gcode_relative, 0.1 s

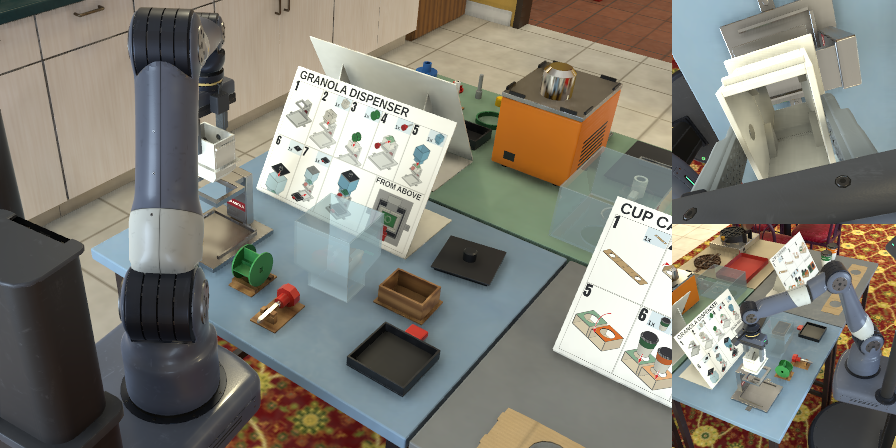R 485 249 237, 0 0 -100, 99 -13 0, 58. Base. Camera -583 -626 991, 72 39 -57, 50 -86 4

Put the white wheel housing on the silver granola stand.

G91 G1 X0.0 Y0.5 Z-0.1 A0.0 B0.0 C0.0 S48.0
